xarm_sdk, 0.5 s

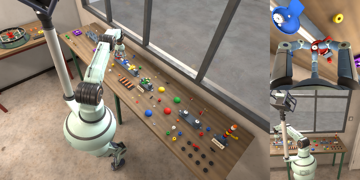R 515 450 67, 1 1 -100, -26 97 1, 23, tips 0 -20 132, 17 9 133, -17 9 133. Base. Camera -179 -569 1021, 42 49 -76, 76 -65 0
arm.set_servo_cartesian([515.0, 450.1, 67.0, 179.5, 0.6, -165.0])
arm.set_gripper_position(135)
arm.move_thumb(0.0, -19.7, 132.4)
arm.move_index(16.6, 8.9, 132.7)
arm.move_middle(-17.3, 9.0, 132.6)
base.move(0.0, 0.0, 0.0)

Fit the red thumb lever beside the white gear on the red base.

arm.set_servo_cartesian([515.1, 450.1, 94.1, 179.5, 0.6, -165.0])
arm.set_gripper_position(146)
arm.move_thumb(0.0, -20.0, 132.4)
arm.move_index(17.8, 9.8, 132.7)
arm.move_middle(-17.3, 10.0, 132.6)
base.move(0.0, 0.2, 0.0)
